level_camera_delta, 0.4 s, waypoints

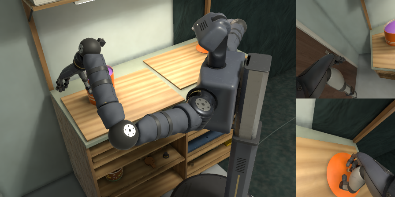R 349 1008 1983, 0 100 0, 10 0 99, 16, tips 17 25 106, 17 69 108, 7 43 74, -10 40 66, -21 39 59. L -313 651 973, 0 100 0, 93 0 -38, 96, tips 15 12 123, 21 -106 124, 4 -106 125, -13 -107 122, -28 -104 102. Base. Camera 1056, -4 59 81, 100 6 0

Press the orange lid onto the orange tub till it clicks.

R530506523501504500501i500500500m500500500r500500500l500500500 L500500500 B500500500
